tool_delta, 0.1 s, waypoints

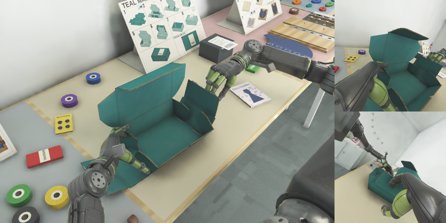R 169 586 773, -44 80 -41, -60 -60 -53, 57, tips 15 11 124, 23 83 125, 7 83 125, -10 40 66, -21 39 59. L -74 598 550, 66 56 50, 48 19 -85, 96, tips 9 28 115, 23 -119 118, -1 -127 120, -8 -112 121, -21 -39 59. Base. Camera 669, 1 65 76, 100 -2 0

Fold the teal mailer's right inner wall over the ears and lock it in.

R499554516499501498499t500500500i500500500m500500500r500500499l499500500 L493512513497501496500t500502499i500499500m491517505r500490495l500500500 B500500500
